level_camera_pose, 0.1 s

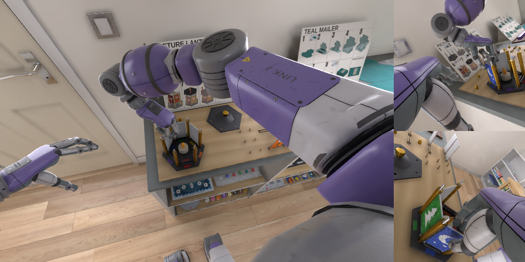R -107 456 316, 0 100 -9, 94 -3 -33, 23, tips 15 28 125, 23 66 126, 7 65 125, -10 41 65. L -311 407 168, 38 88 27, -34 40 -85, 96, tips 15 12 123, 21 -106 124, 4 -106 125, -13 -107 122. Base. Head -21 55. Camera 1400, 0 82 58, 100 0 0
R473614329500600491594497467023t500500500i500500500m500500500r500500500 L422602292538588527466540415096t500500500i500500500m500500500r500500500 B500500500 E500500

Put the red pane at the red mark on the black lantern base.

R473608329500600491594497467023
